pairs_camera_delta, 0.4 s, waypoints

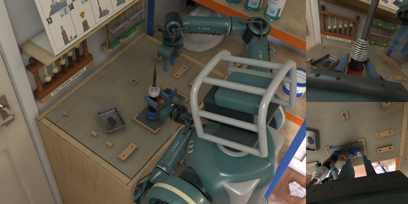R 64 -145 1479, -3 66 75, 60 -59 54, 36. L -2 -25 1438, -71 -49 51, 70 -53 48, 46. Base. Camera 2101, 4 -65 -76

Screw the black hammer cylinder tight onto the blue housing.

R: position x=-1 y=+0 z=+0 | L: position x=+2 y=-1 z=+0 rotation rx=+0.1 ry=+8.2 rz=+9.8 grip=-20 | base forward=+0 left=+0 turn_left=+0.0
